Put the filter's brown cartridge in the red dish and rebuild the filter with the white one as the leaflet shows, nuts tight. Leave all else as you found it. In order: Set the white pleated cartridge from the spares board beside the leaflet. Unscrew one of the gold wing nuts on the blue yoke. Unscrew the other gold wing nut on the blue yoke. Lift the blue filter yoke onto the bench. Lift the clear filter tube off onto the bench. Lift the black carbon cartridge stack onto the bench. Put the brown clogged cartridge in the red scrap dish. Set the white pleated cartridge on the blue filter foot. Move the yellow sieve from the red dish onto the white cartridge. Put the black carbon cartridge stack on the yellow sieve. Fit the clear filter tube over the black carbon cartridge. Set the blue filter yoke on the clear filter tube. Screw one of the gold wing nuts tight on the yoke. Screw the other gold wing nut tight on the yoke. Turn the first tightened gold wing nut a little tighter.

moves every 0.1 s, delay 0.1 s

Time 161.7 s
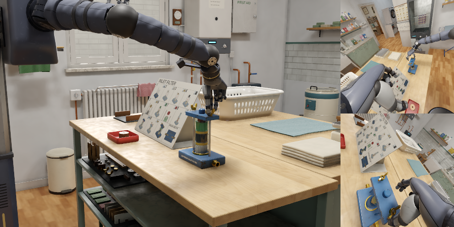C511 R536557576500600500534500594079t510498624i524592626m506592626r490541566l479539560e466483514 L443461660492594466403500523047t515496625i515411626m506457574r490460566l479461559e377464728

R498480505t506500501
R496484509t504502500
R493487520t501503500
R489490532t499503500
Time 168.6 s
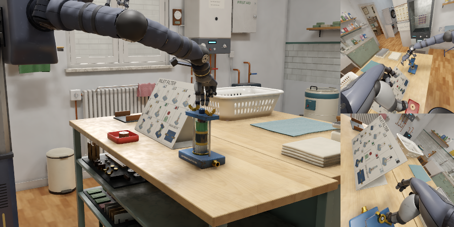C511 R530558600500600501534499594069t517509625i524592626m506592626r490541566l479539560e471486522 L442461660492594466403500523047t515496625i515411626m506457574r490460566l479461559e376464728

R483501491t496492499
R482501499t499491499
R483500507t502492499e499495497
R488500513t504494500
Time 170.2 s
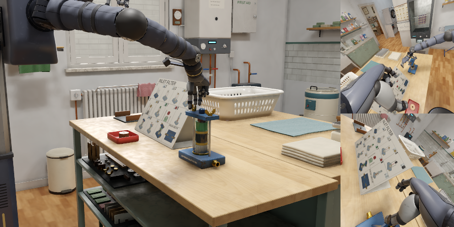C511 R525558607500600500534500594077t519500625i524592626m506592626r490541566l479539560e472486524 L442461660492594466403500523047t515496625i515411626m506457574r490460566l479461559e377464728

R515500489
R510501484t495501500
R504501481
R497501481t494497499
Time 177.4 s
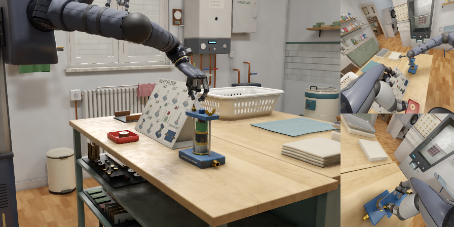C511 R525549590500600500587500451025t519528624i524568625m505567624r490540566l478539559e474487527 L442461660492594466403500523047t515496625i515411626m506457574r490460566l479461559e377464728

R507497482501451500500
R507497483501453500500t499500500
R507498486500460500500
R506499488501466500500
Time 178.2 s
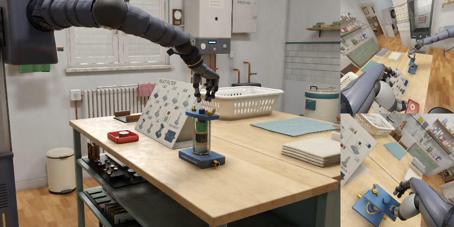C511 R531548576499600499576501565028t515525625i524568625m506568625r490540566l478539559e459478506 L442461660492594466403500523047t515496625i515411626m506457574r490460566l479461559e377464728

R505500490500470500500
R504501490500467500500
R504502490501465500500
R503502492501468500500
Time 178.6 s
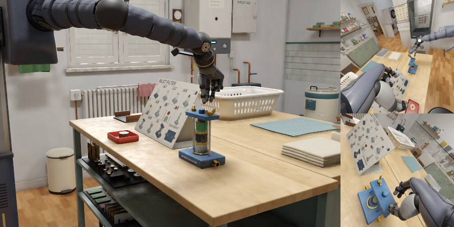C511 R533548571499600500535501594028t515525625i524568625m506568625r490540566l478539559e463481510 L442461660492594466403500523047t515496625i515411626m506457574r490460566l479461559e377464728

R502502494500473500500e515506519
R501502496500480500500
R501501499500487499500
R499501500500493500500
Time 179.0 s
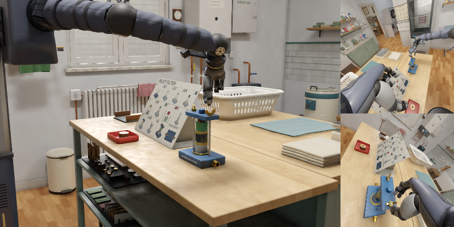C511 R534549569499600500501500600028t515525625i524568625m506568625r490540566l478539559e467483516 L443461660492594466403500523047t515496625i515411626m506457574r490460566l479461559e377464728

hold
R500500499
hold
hold
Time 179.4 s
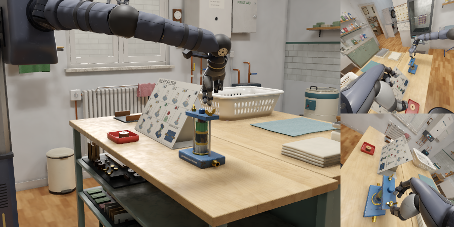C511 R534550568499600500495500600028t515525625i524568625m506568625r490540566l478539559e468484517 L442461660492594466403500523047t515496625i515411626m506457574r490460566l479461559e377464728

hold
R500509502t500504500i500496500m500497500
R500518502500500499500t500507498i500497499m500497499
R500520501t500503500i500497500m500497500
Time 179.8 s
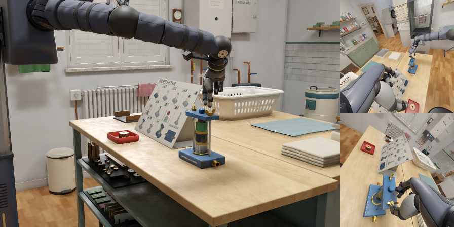C511 R534552569499600500495500600025t515527625i524567625m506567625r490540566l478539559e468485518 L442461660492594466403500523047t515496625i515411626m506457574r490460566l479461559e377464728

R501516500500504500500t501507498i499497499m500497499
R500510501499521500500t500498501i500500501m500499501
R500503502499538500500
R499499501500540499500
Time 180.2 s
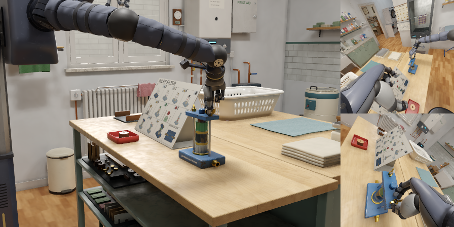C511 R535558569499600499516501599019t515531624i523564625m506564625r490540566l478539559e467486516 L443461660492594466403500523047t515496625i515411626m506457574r490460566l479461559e377464728

R499498501501536499500
R500499501500533499500m500499499
R501499501500530500500
R501500501500529500500t506501500m499497498
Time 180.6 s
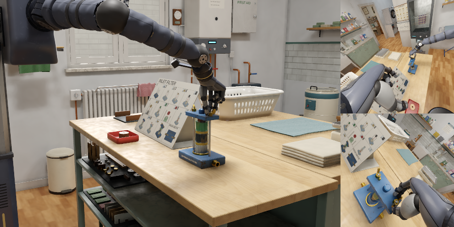C511 R535558570499600499567501574024t510527625i524565626m508567626r490540566l478539559e461481508 L442461660492594466403500523047t515496625i515411626m506457574r490460566l479461559e377464728

R501500501500529500500t508502500
R501499500500529499500t509503500m498496499
R501499500500531499500t511503500m498496499
R502499500500534499500t511503500m498495498
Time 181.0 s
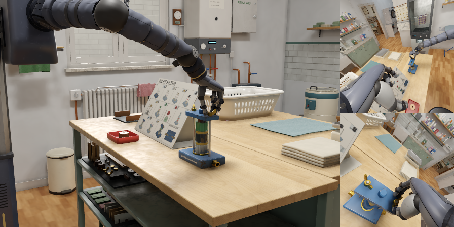C511 R535558570500600499589501545024t509527624i524565626m507568626r490540566l478539559e460480507 L442461660492594466403500523047t515496625i515411626m506457574r490460566l479461559e377464728

R502499500500537500500t512503500
R502499500500543500500t513504499m498494497
R502499500500548499500t514505499m498493497
R502499499500546499500t515505499
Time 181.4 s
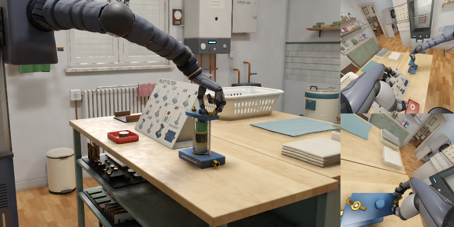C511 R536558570499600500599501489025t510527624i524565626m507567626r490540566l478539559e463483511 L443461660492594466403500523047t515496625i515411626m506457574r490460566l479461559e377464728

R502499499500543500500t516506499m497492497
R501499499500542500500t517507499
R500498499499537500500t519508499m497492497
R500499500499522500500t520508499m498491497
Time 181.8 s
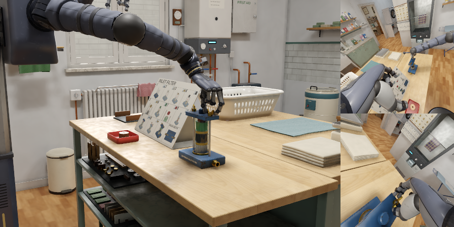C511 R537558570500600501575500433025t508526624i524565626m507567626r490540566l478539559e470489522 L443461660492594466403500523047t515496625i515411626m506457574r490460566l479461559e377464728

R499499500t522509499
Rt524510498m498490497
Rt525510497m497490496
R499499500499499501500t526505497i500505499m496495496
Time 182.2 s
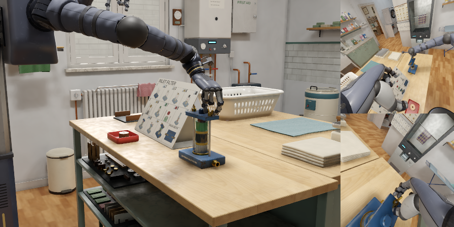C511 R537558570501600500567500426025t508526624i524565626m507568626r490540566l478539559e472491526 L442461660492594466403500523047t515496625i515411626m506457574r490460566l479461559e377464728

R498498500500487501500t527495498i500514500m496505497
R497494500500480500500t527487498i500518500m495512497
R498484500500487500500t525485498i500514500m496515498
R499475503t514488498m498512500
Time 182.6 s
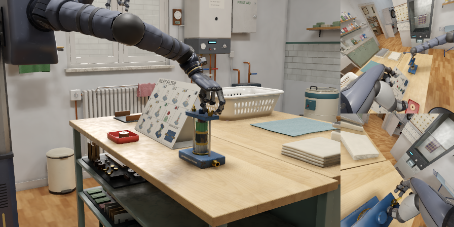C511 R536557569500600500582500442045t530518623i524580626m503575623r490540566l478539559e470489521 L443461660492594466403500523047t515496625i515411626m506457574r490460566l479461559e377464728

R496472504500499500500t490493502m503507502
R490471506500496500500t482497502
R477473510500493500500t482500502m503500501
R464477514500491500500t489501500
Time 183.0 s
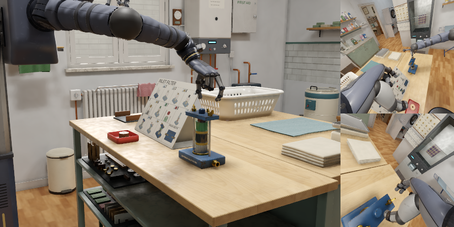C511 R533545572500600500584500446061t522508624i524584625m505585625r490540566l478539559e468485518 L443462660492594466403500523047t515496625i515411626m506457574r490460566l479461559e377464728

R458479517500490500500m501499500
R457481519500490501500
R458483519500490501500
R461486518500490501500
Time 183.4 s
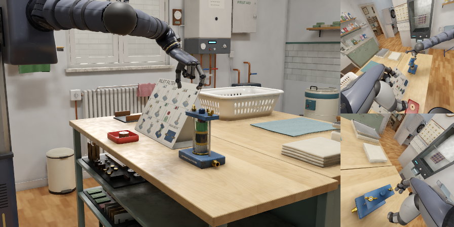C511 R513535580500600500592500461060t515509624i524584625m506584625r490540566l478539559e465482513 L442461660492594466403500523047t515496625i515411626m506457574r490460566l479461559e377464728

R467488515500492501500
R474490511500493501500
R482494508500494501500
R490497504500496500500
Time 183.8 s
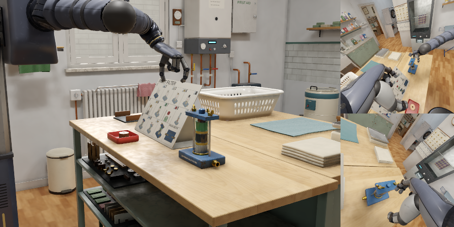C511 R502531585500600500596500471060t515509624i524584625m506584625r490540566l478539559e465481512 L442461660492594466403500523047t515496625i515411626m506457574r490460566l479461559e377464728

R496499502500498500500
R499500501
hold
hold
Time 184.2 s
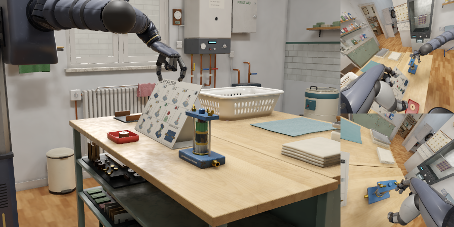C511 R500530586500600500596500473060t515509624i524584625m506584625r490540566l478539559e465481512 L442461660492594466403500523047t515496625i515411626m506457574r490460566l479461559e377464728

hold
hold
hold
hold
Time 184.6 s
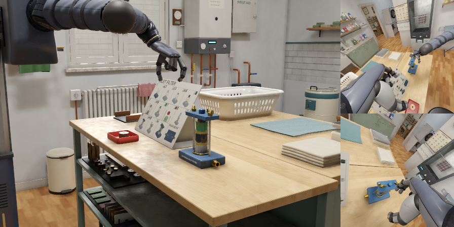C511 R500530586500600500596500473060t515509624i524584625m506584625r490540566l478539559e465481512 L442461660492594466403500523047t515496625i515411626m506457574r490460566l479461559e377464728

hold
hold
hold
hold
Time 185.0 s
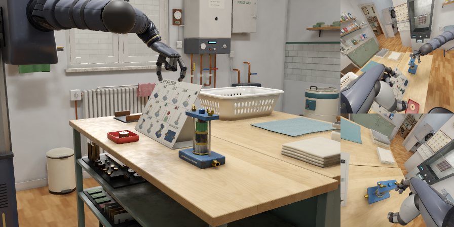C511 R500530586500600500596500473060t515509624i524584625m506584625r490540566l478539559e465481512 L442461660492594466403500523047t515496625i515411626m506457574r490460566l479461559e377464728

done
